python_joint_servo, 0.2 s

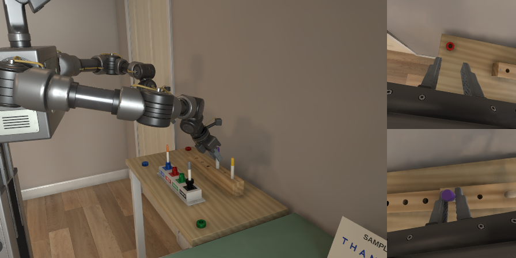R joints 77 10 -93 67 -48 -29 -64, 712 -34 106, 55 19 -81, 33 -94 0, 14. L joints 85 51 -93 109 -70 -37 -27, 599 351 175, 55 10 -83, 17 -99 0, 36. Torso joints 784. Base. Camera 326 -1184 582, 23 93 -28, 97 -25 -2
right.servo_j([1.349, 0.167, -1.625, 1.164, -0.845, -0.500, -1.109])
right.gripper.move(0.014)
left.servo_j([1.485, 0.883, -1.620, 1.909, -1.222, -0.639, -0.475])
left.gripper.move(0.036)
torso.move(0.784)
base.move(0.000, 0.000, 0.000)

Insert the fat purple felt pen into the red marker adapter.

right.servo_j([1.406, 0.177, -1.595, 1.214, -0.932, -0.494, -1.048])
right.gripper.move(0.010)
left.servo_j([1.485, 0.883, -1.620, 1.910, -1.221, -0.639, -0.474])
